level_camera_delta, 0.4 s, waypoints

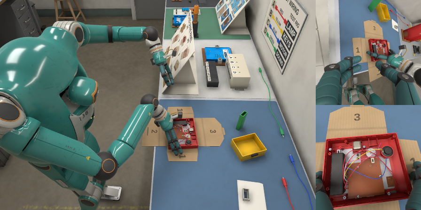R 67 878 662, 51 86 -5, -3 -4 -100, 126, tips 0 -99 128, 12 99 131, -12 98 132. L 28 740 865, 34 73 -59, -17 -57 -80, 32, tips 0 25 145, 12 -24 146, -12 -24 146. Base. Camera 881, -2 72 70, 100 3 0

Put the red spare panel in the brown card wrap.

R495505463499500500500t500506505i500501500m500501499 L506511466502499511501t500500500i500500500m500500500 B500500500
